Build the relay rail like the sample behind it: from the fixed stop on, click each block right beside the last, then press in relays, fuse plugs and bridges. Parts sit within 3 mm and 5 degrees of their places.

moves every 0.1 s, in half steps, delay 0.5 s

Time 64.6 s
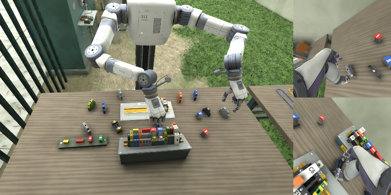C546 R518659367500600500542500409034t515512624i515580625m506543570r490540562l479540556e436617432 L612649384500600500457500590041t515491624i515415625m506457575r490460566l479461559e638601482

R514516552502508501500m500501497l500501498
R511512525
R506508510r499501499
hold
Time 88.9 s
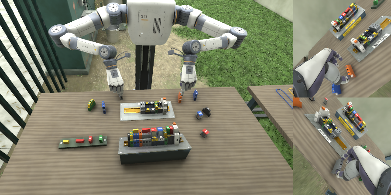C546 R468660411500600500541500409022t515519624i515570625m507544573r490540565l479539558e382611468 L554649409500600500507500600040t515491624i515416625m506457574r490460566l479461560e631602472

R582490423500526500500t501513498m500500497l500500498
R575490431500524500500m500500497r500501497l500500498
R566492439500522500500
R548494454499518502500m500500497r500501498l500501498
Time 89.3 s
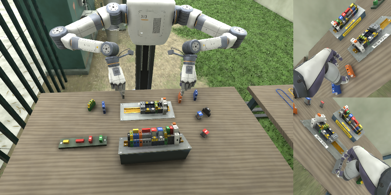C546 R475654404500600500533500406021t515521624i515570625m507544569r490540561l479540555e389612458 L554649410500600500507500600040t515491624i515416625m506457574r490460566l479461560e631602472

R532496470497510501500
R515498486498504499500
Rt501514497m500501499r499501499l500501499
hold
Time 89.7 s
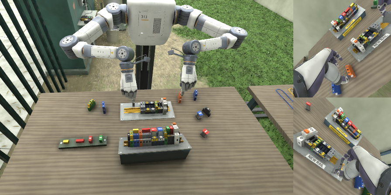C546 R491652389500600501516501401022t515520624i515570625m507544565r490541558l479540553e409615442 L554649409500600500507500600040t515491624i515416625m506457574r490460566l479461560e631602472

hold
Rr500502499
hold
hold
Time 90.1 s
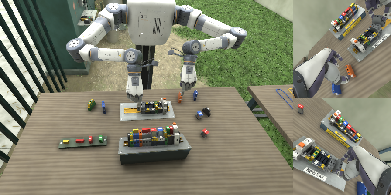C546 R495651385500600500511500401022t515520624i515570625m507544563r490541557l478542552e414615439 L554649409500600500507500600040t515491624i515416625m506457574r490460566l479461560e631602472

R503514499
R504528500500498500500
R506534501
R504530500
R503526499e502504501
R502524501
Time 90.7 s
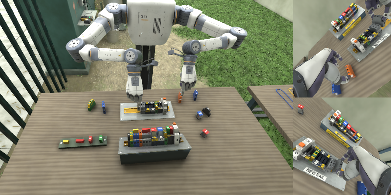C546 R495651385501600500511500401022t515520624i515570625m507545563r490543556l478542551e414616439 L554649409500600500507500600040t515491624i515416625m506457574r490460566l479461560e631602472

R500526500
R500538500
R500540500
hold
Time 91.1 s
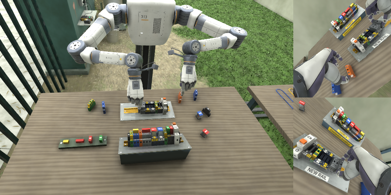C546 R496658385500600500512500401022t515520624i515570625m507545563r490543556l478542551e415618440 L554649409500600500507500600040t515491624i515416625m506457574r490460566l479461560e631602472

hold
hold
R499522502t501511499i502490498 L501522494t500494500i500506500
R499508502t500504500i500497500 L503542495
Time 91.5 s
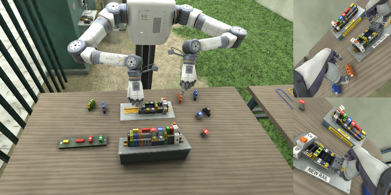C546 R496659385501600498512498401022t514519624i514569625m507545563r490543556l478542551e415619440 L554649410500600500507500600040t515491624i515416625m506457574r490460566l479461560e631602472

R500504500t500498500i500501500 L503550495t500494500i500506500
R500502500t500497500i500503500 L501542498500498500500t500496500i500505500
R499500502t500495500i500505500 L500530500t500497500i500505500
R499498502t500492500i500512500m500499505r500498503l501498503 L500520500t500497500
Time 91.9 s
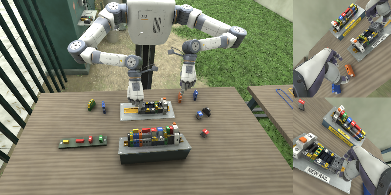C546 R496659385501600499512499401022t514519624i514569625m507545563r490543556l478542551e415619440 L554649410500600500507500600039t515491624i515416625m506457574r490460566l479461560e631602472

Rt500496500i500510500m500498507r500496505l500499503 L500510500t500497500i500504500
Rt501499500i501506500m500498508r500499505l500499504 L500504500t500496500i500504500
Rm499500506r500499503l500499502
Rm499501504r500500502l501497504 Lt500500501i500501500
